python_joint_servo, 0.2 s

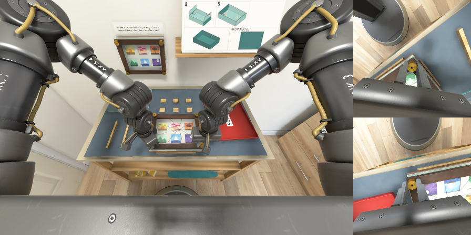R joints 110 8 -126 132 -52 -5 -156, 362 -118 77, 0 0 -100, -2 100 0, 22. L joints 111 9 -127 133 -52 -6 156, 360 126 78, 0 0 -100, 76 65 0, 22. Torso joints 708. Base. Head 0 53. Camera 125 0 596, 61 0 -79, 0 -100 0
right.servo_j([1.926, 0.141, -2.204, 2.301, -0.905, -0.085, -2.718])
right.gripper.move(0.022)
left.servo_j([1.931, 0.154, -2.212, 2.322, -0.908, -0.098, 2.725])
left.gripper.move(0.022)
torso.move(0.708)
base.move(0.000, 0.000, 0.000)
head.move(0.001, 0.918)

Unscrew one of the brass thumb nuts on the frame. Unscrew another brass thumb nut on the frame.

right.servo_j([1.925, 0.141, -2.204, 2.301, -0.905, -0.085, -2.719])
right.gripper.move(0.032)
left.servo_j([1.931, 0.157, -2.213, 2.323, -0.908, -0.099, 2.714])
left.gripper.move(0.037)
